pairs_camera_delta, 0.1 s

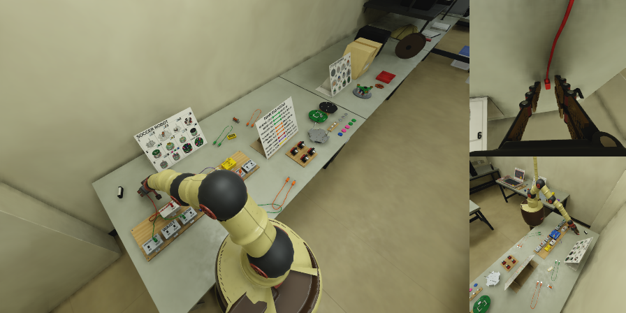R -572 217 1147, -57 31 76, -55 55 -63, 31. Base. Camera 1083, 1 -61 -80

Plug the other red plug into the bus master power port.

position x=-3 y=+0 z=+5 rotation rx=+0.0 ry=-0.2 rz=-0.4 | base forward=+0 left=+0 turn_left=+0.0
